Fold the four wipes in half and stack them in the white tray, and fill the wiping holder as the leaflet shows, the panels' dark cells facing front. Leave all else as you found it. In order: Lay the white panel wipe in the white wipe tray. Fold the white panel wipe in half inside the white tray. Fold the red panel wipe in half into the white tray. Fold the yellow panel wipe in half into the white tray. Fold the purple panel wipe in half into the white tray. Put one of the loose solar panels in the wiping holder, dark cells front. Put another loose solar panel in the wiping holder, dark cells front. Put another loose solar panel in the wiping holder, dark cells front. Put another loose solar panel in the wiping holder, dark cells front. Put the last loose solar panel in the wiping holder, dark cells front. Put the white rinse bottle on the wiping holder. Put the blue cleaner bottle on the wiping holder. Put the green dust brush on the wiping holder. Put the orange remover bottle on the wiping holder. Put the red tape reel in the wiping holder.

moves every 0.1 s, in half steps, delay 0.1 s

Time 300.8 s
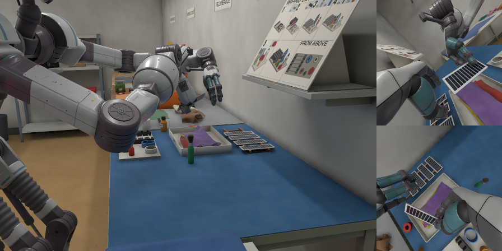C514 R495565610488563577554569453000t522547653i531565655m506566654e451554481 L531564625516593468492533594063t521484653i530400654m506400654e420526707

R471498510487478484500 L527514511509498505500
R472498509487478484500e513472500 L527514511509498505500
R471500507486476486500t503517494e514470501 L527516511507498503500
R471498507486476486500e513472503 L525516510507500503500
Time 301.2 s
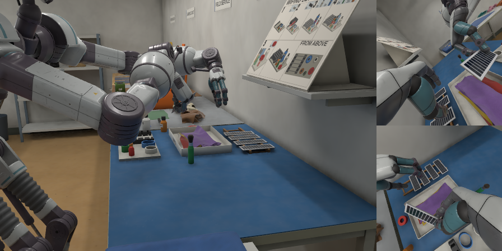C514 R489565611484571569568559456000t522547653i531565655m506566654e453550481 L536567628514595473491528595064t521484653i530400654m506400654e424528705

R471500510487476484500e512476504 L527516511510500503500
R471502510487476484500 L527516511510500503500
R470508509487476487500 L525520510507498503500
R470514509487476487500 L522522510507498503500
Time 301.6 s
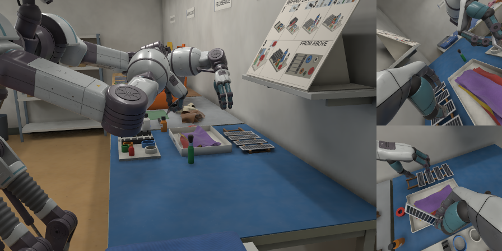C514 R482566613480580557582545465000t522547653i531565655m506566654e456543483 L542572631510597479490522597064t521484653i530400654m506400654e431530699

R470518509487476484500 L522524510507498503500
R470520509487478484500 L522524510507500503500
R470520509487478484500 L522526508507500503500
R470518509487476484500e508478512 L524526509507500501500
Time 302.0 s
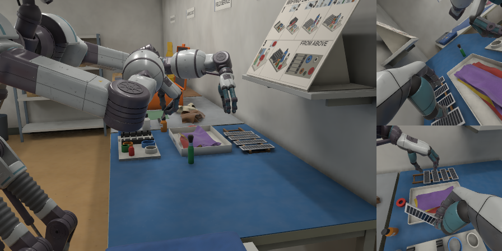C514 R476571614481587545592532476000t522547653i531565655m506566654e457541484 L547577633508598484489517598064t521484653i530400654m506400654e436531695

R471520510487476484500e510476510 L521526509507500501500
R470520509486476486500 L522524510507498503500
R470520509486476486500 L524526509507498503500
R470520509489478486500 L522526508507500503500
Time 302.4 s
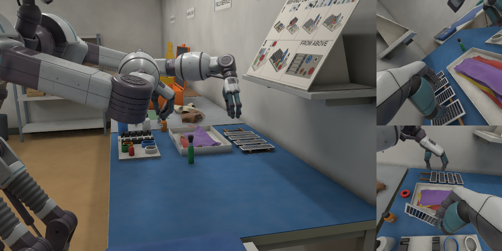C514 R469575616485593532598520490000t522547653i531565655m506566654e459536487 L551582635506599489488512599064t521484653i530400654m506399654e441533691

R468522510489478486500 L521526509509500502500
R467520509486476486500 L521524509509498502500
R468520508486476486500e508476519 L522524510507498503500e523496478
R470520509487476484500e508476519 L524526509506500502500
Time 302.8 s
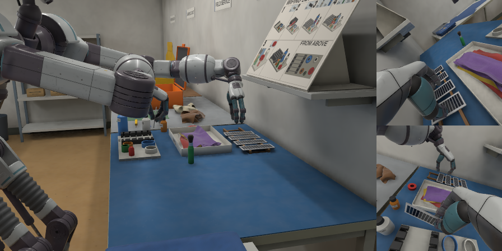C514 R463580617490597521599509505000t522547653i531565655m506566654e461533491 L556588637503600494487506599064t521484653i530400654m506400654e446533686

R470522509489478486500 L521526509506500502500
R474522507490482490500e501500518 L516526505506500502500
R481522505492486491500e496518512 L513524506506500502500
R490522502e491534505 L507524503
